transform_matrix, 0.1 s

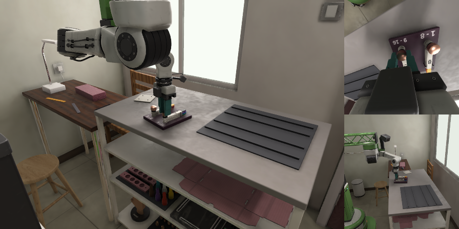R 579 145 918, 0 0 -100, 25 97 0, 27. Base. Camera -81 -412 1321, 71 56 -44, 61 -79 -1
matrix: -0.969 0.246 0.002 0.579 0.246 0.969 0.000 0.145 -0.002 0.001 -1.000 0.918; gripper: 0.027
base: 0.000 0.000 0.000

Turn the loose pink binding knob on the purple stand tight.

matrix: -0.967 0.256 0.002 0.579 0.256 0.967 0.001 0.145 -0.001 0.001 -1.000 0.918; gripper: 0.042
